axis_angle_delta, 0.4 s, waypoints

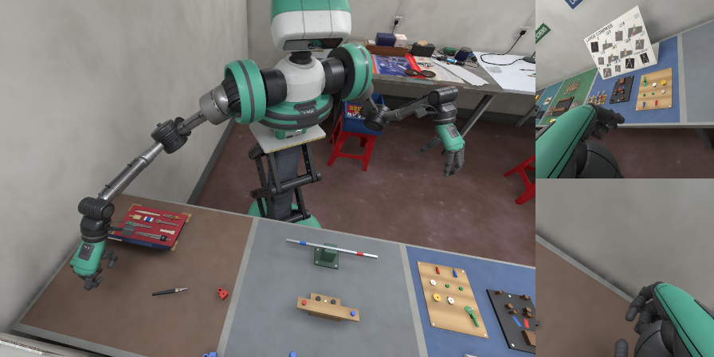R 282 -750 924, -3 -2 -100, 77 -64 -1, 14, tips 17 27 106, 17 67 108, 6 44 74, -10 40 66, -21 39 60. L 397 358 1086, 1 0 -100, -100 0 -1, 96, tips 15 12 123, 21 -106 124, 4 -106 125, -13 -107 122, -28 -104 102. Base. Camera 711 -427 1659, -61 28 -74, 40 92 2

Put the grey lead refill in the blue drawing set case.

right position: 3.2 -3.9 -2.9; rotation: -0.55 0.17 0.82 3.4; gripper: 1.4; thumb: 0.0 0.0 0.1; index: 0.0 0.0 0.0; middle: 0.0 0.0 0.0; ring: 0.0 0.0 0.0; little: 0.0 0.0 0.0
